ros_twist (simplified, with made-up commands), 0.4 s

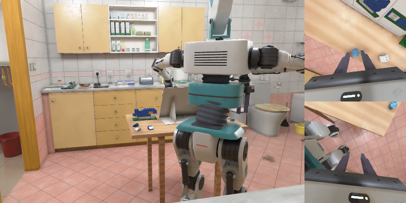R 259 -101 145, 0 0 -100, 83 -56 0, 46. L 492 556 37, 0 0 -100, -99 13 0, 46. Base. Camera -1138 -384 475, 81 55 -19, 56 -83 -1

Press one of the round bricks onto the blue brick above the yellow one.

right_twist: {linear: {x: 0.000, y: 0.000, z: 0.000}, angular: {x: 0.00, y: 0.00, z: 0.00}}
right_gripper: {position: 0.046}
left_twist: {linear: {x: 0.000, y: 0.002, z: -0.041}, angular: {x: 0.01, y: 0.01, z: 0.00}}
left_gripper: {position: 0.046}
cmd_vel: {linear: {x: 0.000, y: 0.000}, angular: {z: 0.000}}
